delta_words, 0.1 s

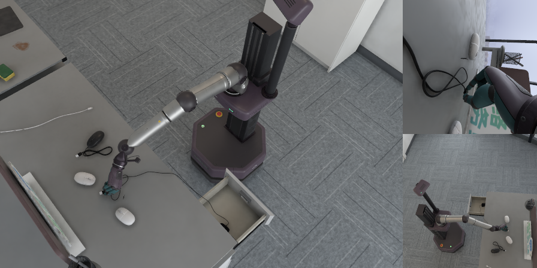R -379 1670 674, -71 65 -27, 34 -2 -94, 5, tips 15 32 124, 16 58 126, 7 45 64, -10 42 57, -22 41 52. Camera 2449, 4 86 51, 100 -4 0

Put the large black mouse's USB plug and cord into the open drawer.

R up 18 close 5t500505499i500495498m500499502r500500501l501499501
